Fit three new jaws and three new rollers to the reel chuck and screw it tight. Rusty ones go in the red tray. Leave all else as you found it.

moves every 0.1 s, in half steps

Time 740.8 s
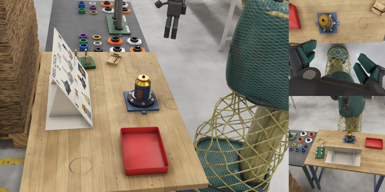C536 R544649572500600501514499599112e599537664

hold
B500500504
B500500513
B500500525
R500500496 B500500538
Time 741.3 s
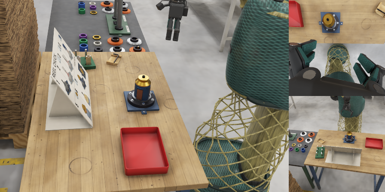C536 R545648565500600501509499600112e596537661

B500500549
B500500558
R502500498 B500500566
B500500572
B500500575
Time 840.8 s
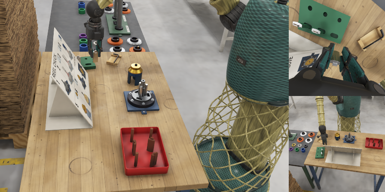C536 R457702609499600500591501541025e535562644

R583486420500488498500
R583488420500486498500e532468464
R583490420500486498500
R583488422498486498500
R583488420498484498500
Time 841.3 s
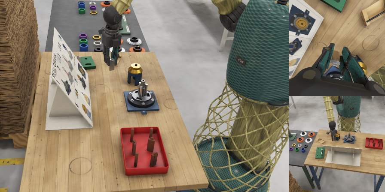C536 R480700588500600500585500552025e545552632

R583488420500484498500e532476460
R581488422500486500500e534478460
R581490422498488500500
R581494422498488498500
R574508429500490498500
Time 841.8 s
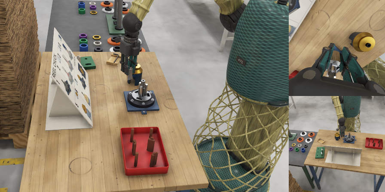C536 R502698567499600500578500563025e555545618

R562526442500494498500e508504451
R536536466498496498500e490514467
R511534489e484516482
R502522500e485512494
R500506500500500500500e494504501
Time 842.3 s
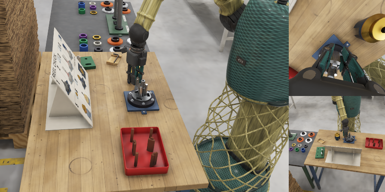C536 R508705561500600500576500565025e554548609

Re500500502
hold
hold
hold
hold
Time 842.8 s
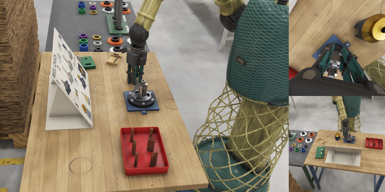C536 R508705561500600500576500565025e554548609

R507498495
R511500489
R511500489498500498500
R507502491
R504506496498500498500
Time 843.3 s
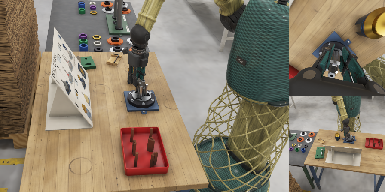C536 R510706558501600499576500565025e554548609

R504508496
R502510498
R502512500
R500514500500500502500
R500512500502500502500
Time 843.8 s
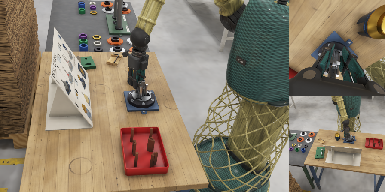C536 R510709558501600499576500564025e553550606

R502508500
hold
hold
hold
hold
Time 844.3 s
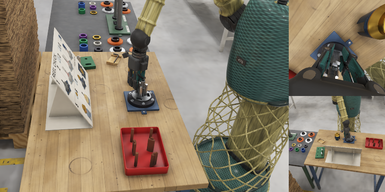C536 R511710558501600500576500564025e553550605

R500498498500500500517
hold
hold
hold
R502496500
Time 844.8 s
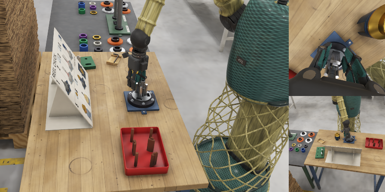C536 R511710558501600500576500564042e553550605

R502476500
R496454504
R474438521500502500500e514474551
R448436538500506500500e504480566
R422458556500508500500e485496564
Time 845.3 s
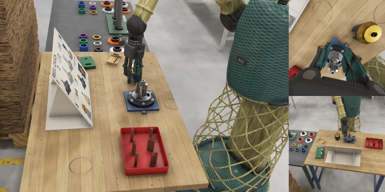C536 R503696564500600499578500562042e556545615

R407482567500510500500e471514558
R402494572502512500500e464522553
R402494572502514500500e463524547
R402494572500514502500e465524542
R404494572500514502500e466526540
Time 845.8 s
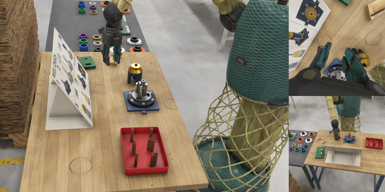C536 R476694583501600499585500553042e547550630

R404494572502514502500e466530538
R402494574502514502500
R402494572500514502500
R404494572500514502500
R403494570502512502500e463540530
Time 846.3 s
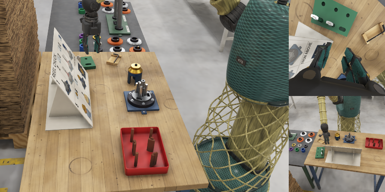C536 R450692603501600500591500541042e537559640

R405500570502510502500
R413516563500508502500
R430534553500508502500
R459542529
R487540508
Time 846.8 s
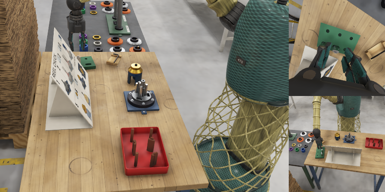C536 R431699617501600500594500535042e526573646

R502522498
hold
R502498498
hold
hold
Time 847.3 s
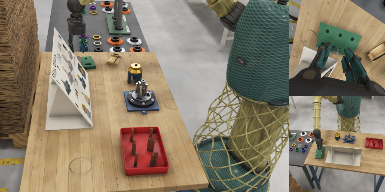C536 R432701617500600500594500535042e525574645

hold
R502516500
R500538500
R498552500e480530500
R500554500e480532500
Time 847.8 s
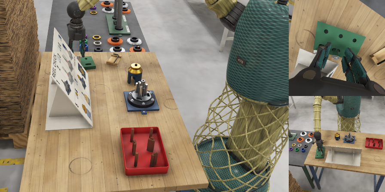C536 R431710617500600500594500535042e523578644

R502544500e484524498
R502528500e488518497
R502512498
R502504500
hold
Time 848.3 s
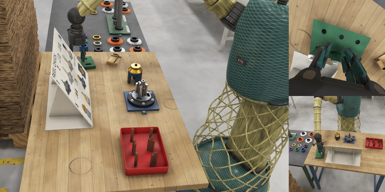C536 R431716617500600500594500535042e520582644

R502498500500500500460
R502498500500500500460
R502498500500500500460
hold
hold
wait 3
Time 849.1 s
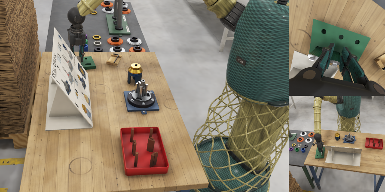C536 R431716617500600500594500535025e520582644

R500484498
R502464498
R507438493500492500500
R518424482500480500500
R543430457500466500500e533452510
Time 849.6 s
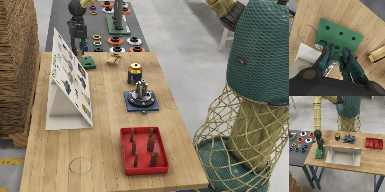C536 R434702614500600500589501545025e525575645

R567446434502454500500e537450506
R579464420502442500500
R583474416500434498500
R585480416500430498500
R583482418500424498500e517480508
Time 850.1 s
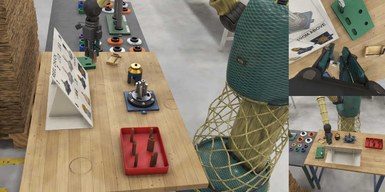C536 R456694592499600501548500587025e534563645

R585482416500420498500e512488513
R585482416500418498500e509490511
R585480416498418498500e507492507
R585480416498418498500e504496504
R585482416500418498500e500500498
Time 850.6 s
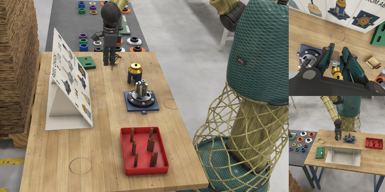C536 R479689569500600500472500596025e537560646

R585482416500420500500e497504494
R583482418500424500500
R585482418498428498500
R585482416500434498500e493504475
R583488418500440498500
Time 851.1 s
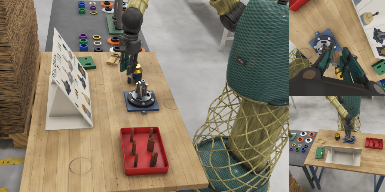C536 R502685547499600501418499557025e537560641

R577510422500448498500
R565538434498458498500
R538570461498476498500e476532450
R513590488e471538459
R500578500e476532471
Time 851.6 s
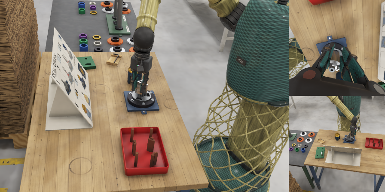C536 R513701535501600500406501533025e532565627

R498550502e486520480
R502522502e495510491
R502504500e500502496
Re500500498
hold
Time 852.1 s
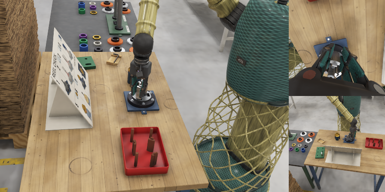C536 R513705536500600500406501534025e530568624

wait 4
R500500500
hold
hold
hold
R503500508502500500500
R504502514
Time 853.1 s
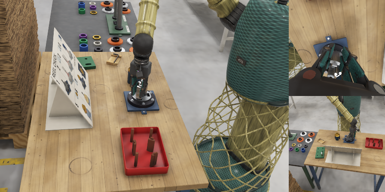C536 R513705537501600500406500534025e530568624

R503502512502500500500
R505502509
R505504505502500500500
R502508504
R500510502
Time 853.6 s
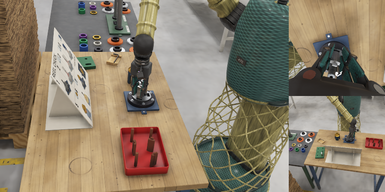C536 R514707539501600502406500534025e530568624

R500514500
R500514500
R500514500498500500500e494508501
Re496506504
R502500502
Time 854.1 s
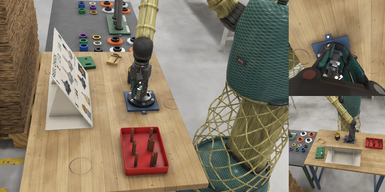C536 R514710539501600500406501534025e529570624

hold
hold
R500500500500500500517
R500500500
hold
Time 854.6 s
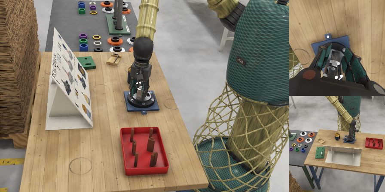C536 R514710539500600500406500534042e529570624

hold
R502496498
R502476500
R500450500e513480523
R498420502500502500500e521470538
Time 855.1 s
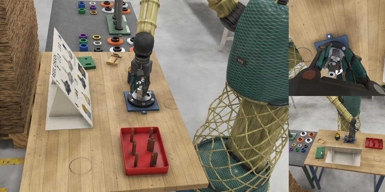C536 R514703539500600500406500534042e531567626

R491402507500506500500e526464549
R465410528500520500500e523470558
R435432550502534500500e517480560
R415456564502544500500e511490557
R405470570500550500500e506494550
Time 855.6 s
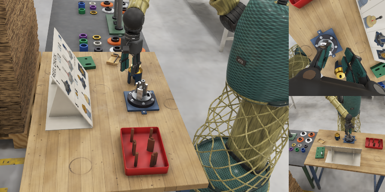C536 R499684550500600500419500559042e536560642

R406474572500556500500e507494539
R408474571502562500500e508494531
R408474571502564500500e509494523
R406474572502568502500e508494517
R406474572500570502500e507494509
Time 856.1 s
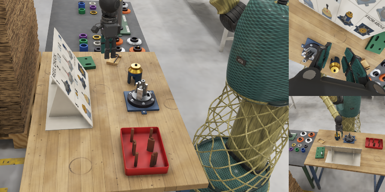C536 R473677570501600500467501594042e538559651

R408476571500572500500e504496502
R408476571502572500500e500500496
R406476572502572502500e497502492
R408474571502572502500e495506489
R408476571502572502500e488510487
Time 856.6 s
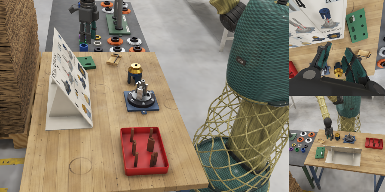C536 R448670590501600499535500594042e537560651

R408484571502568502500
R405498570500566502500
R411522567500562502500
R419548562502558502500e458554483
R435578550502552502500e453560481
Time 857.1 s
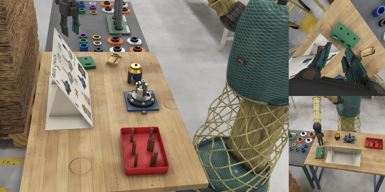C536 R424675608501600500582500558042e529569647

R454600536500546502500e457558479
R474606519500538502500e463552478
R491600507500528502500e470546481
R498578500500514502500
R502552498
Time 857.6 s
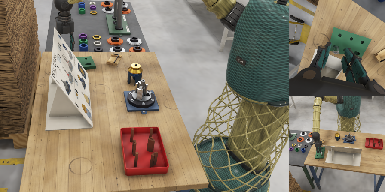C536 R418700612500600500594500535042e519583642

R502524498
hold
hold
hold
hold
R502518500
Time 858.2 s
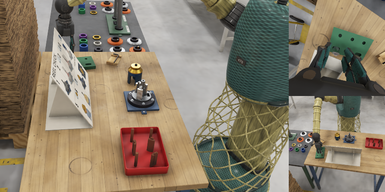C536 R418702612500600500594500535042e519585641

R504536500
R502550498
R500550498
R502542500
R502526500
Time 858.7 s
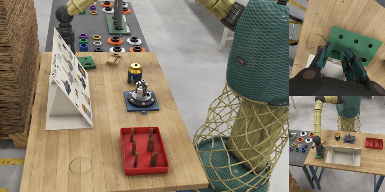C536 R418714612500600500594500535042e515591639

R502512500
hold
hold
R502498500500500500460
R502498498500500500460
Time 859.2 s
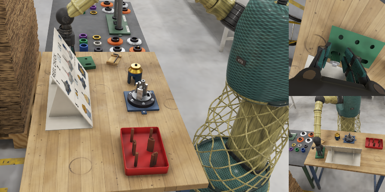C536 R419716612500600500594500535042e515591639

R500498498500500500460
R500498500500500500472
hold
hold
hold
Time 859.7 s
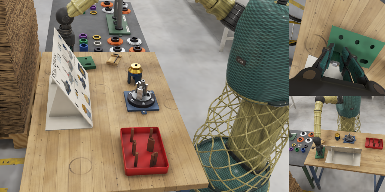C536 R419716612500600500594500535025e515592639

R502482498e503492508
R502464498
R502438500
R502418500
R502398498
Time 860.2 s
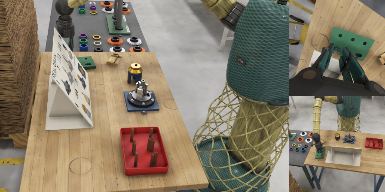C536 R419701612500600500594501535025e518585641

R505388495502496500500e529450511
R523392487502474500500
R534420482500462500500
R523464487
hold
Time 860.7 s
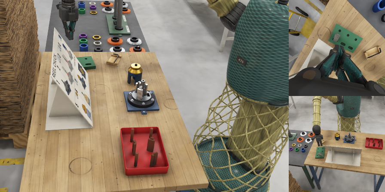C536 R424681609499600500586501551000e526572645

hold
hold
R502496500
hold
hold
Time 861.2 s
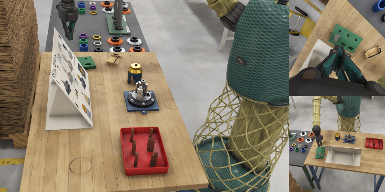C536 R423681609500600500586501551000e526573645

hold
R492516515491502495510
R485534530480506488518
R477552543465510480500
R471558548455514475514
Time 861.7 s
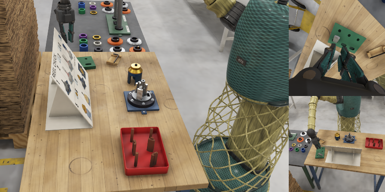C536 R419690616510598481589500546021e521583655

R472560550449514474500
R475558547447514474512
R479562541449514478500
R483566528458514483500
R493560511473510491500
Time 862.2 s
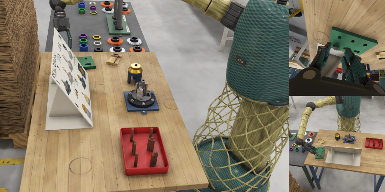C536 R413707626524577441594498535041e511616673

R502544496488504497500
R505520489
hold
hold
R505496493500500500500
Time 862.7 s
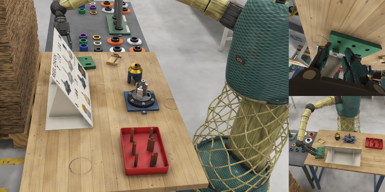C536 R413711625524575438594499535041e510620675

hold
hold
hold
hold
hold
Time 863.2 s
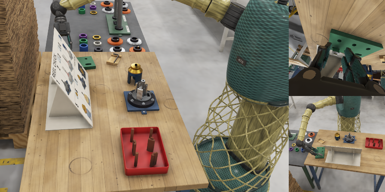C536 R414711624524575439594499535041e510622674

hold
R502498500
hold
R502496498
hold
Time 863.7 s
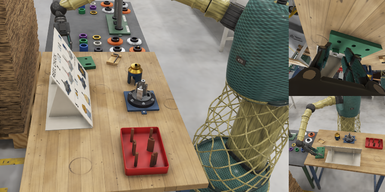C536 R413711625524575438594499535041e510622674

hold
hold
R505510489496500496500
R507518477493500495500
R509520475
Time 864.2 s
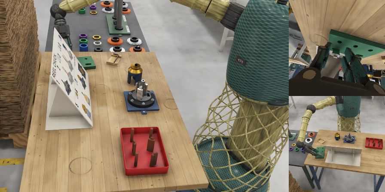C536 R414714622526573436594497535041e509624673

R508516481500500498500
R508514485
R507512487
R505506491
hold
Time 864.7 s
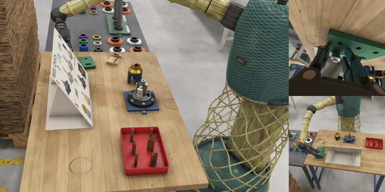C536 R415718619526573436594497535041e509626672

hold
R502498500500500500460
hold
hold
hold
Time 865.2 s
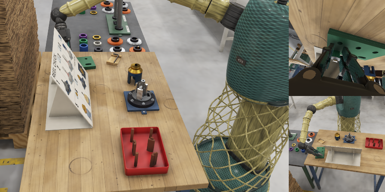C536 R416718619526572436594497535025e509625672

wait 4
R502496496
hold
R504496496
hold
hold
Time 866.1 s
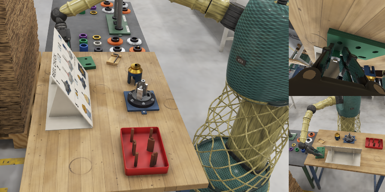C536 R416717619526573436594497535025e509625672

R498492504e501506508
R497484508
R496476515
R496464517
R502446514506498503500
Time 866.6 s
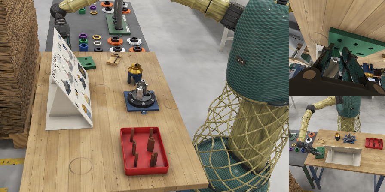C536 R415712622526573437594496535025e509624674

R509430509515492508500
R525416503521476512500
R538410496524456513500
R558424481526442517500
R577444469527434521500
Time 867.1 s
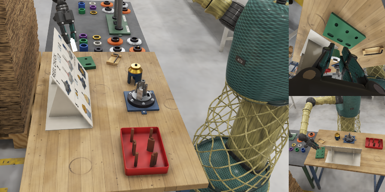C536 R424692621532587463576499564025e515602671

R588460461525428525500e536406482
R590472459522422530500e541410487
R588480459516416530500e546416495
R584482462512412531500e549422504
R582482458506412532500e550434518
